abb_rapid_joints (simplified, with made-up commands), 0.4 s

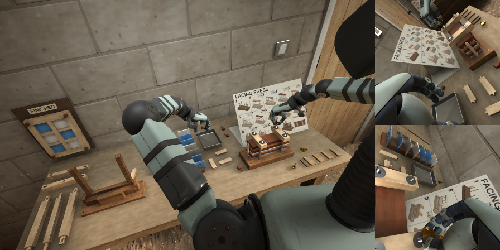R joints 115 30 45 74 22 -29 -79, 624 -159 184, 1 1 -100, 60 80 1, 7, tips 13 26 104, 21 45 105, 6 47 105, -8 36 47. L joints 131 33 25 85 7 -35 -75, 582 209 219, 0 0 -100, -54 84 0, 41, tips 13 -12 105, 20 -66 105, 5 -66 105, -8 -34 55. Torso joints 749. Base. Camera -93 236 779, 79 4 -61, -4 -99 -12
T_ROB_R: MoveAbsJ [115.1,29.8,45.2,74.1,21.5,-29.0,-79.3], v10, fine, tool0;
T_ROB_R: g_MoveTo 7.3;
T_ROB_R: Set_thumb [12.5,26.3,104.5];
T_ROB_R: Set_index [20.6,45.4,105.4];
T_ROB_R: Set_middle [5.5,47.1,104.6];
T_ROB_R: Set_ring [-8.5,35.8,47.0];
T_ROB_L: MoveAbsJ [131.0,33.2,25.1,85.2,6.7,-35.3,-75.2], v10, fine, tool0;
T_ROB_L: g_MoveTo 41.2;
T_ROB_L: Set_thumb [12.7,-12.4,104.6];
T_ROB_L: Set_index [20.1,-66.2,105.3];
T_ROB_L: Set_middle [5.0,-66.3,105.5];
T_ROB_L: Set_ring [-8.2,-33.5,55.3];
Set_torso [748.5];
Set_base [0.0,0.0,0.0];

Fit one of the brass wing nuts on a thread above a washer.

T_ROB_R: MoveAbsJ [114.2,29.9,44.9,73.8,20.9,-28.7,-79.6], v30, fine, tool0;
T_ROB_R: g_MoveTo 0.0;
T_ROB_R: Set_thumb [15.3,40.7,100.2];
T_ROB_R: Set_index [18.5,38.4,102.7];
T_ROB_R: Set_middle [4.7,40.5,102.0];
T_ROB_R: Set_ring [-8.4,35.3,47.3];
T_ROB_L: g_MoveTo 41.4;
T_ROB_L: Set_thumb [12.9,-12.5,104.7];
T_ROB_L: Set_index [19.8,-66.5,105.3];
T_ROB_L: Set_middle [5.0,-66.7,105.4];
T_ROB_L: Set_ring [-8.2,-33.6,54.9];
Set_base [0.1,0.0,0.0];
